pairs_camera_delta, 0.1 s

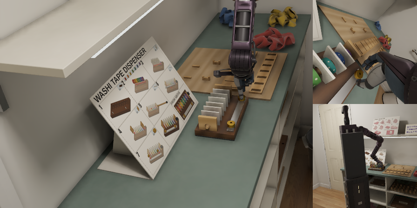R 295 -40 1351, 20 83 52, 18 -55 82, 35, tips 13 15 105, 19 63 105, 5 63 105, -8 34 56, -18 33 50. Base. Camera 785, -14 -84 -53

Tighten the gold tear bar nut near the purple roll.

position x=+1 y=+5 z=+3 rotation rx=-1.3 ry=-8.5 rz=-4.9 grip=-1 thumb thumb_x=+0 thumb_y=+0 thumb_z=+0 index index_x=+0 index_y=+0 index_z=+0 middle middle_x=+0 middle_y=+0 middle_z=+0 ring ring_x=+0 ring_y=+0 ring_z=-1 little little_x=+0 little_y=+0 little_z=+0 | base forward=+0 left=+0 turn_left=+0.0
